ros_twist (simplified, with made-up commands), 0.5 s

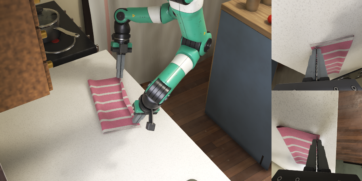R 101 -126 22, 20 42 -89, -98 2 -21, 2. L 103 146 23, 17 -43 -89, 98 -3 20, 1. Base. Camera 338 1029 966, -19 -73 -66, -96 27 -1

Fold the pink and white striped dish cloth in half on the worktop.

right_twist: {linear: {x: 0.000, y: 0.000, z: 0.000}, angular: {x: 0.00, y: 0.00, z: 0.00}}
right_gripper: {position: 0.000}
left_twist: {linear: {x: -0.018, y: 0.002, z: -0.002}, angular: {x: 0.00, y: 0.00, z: 0.00}}
left_gripper: {position: 0.000}
cmd_vel: {linear: {x: 0.000, y: 0.000}, angular: {z: 0.000}}
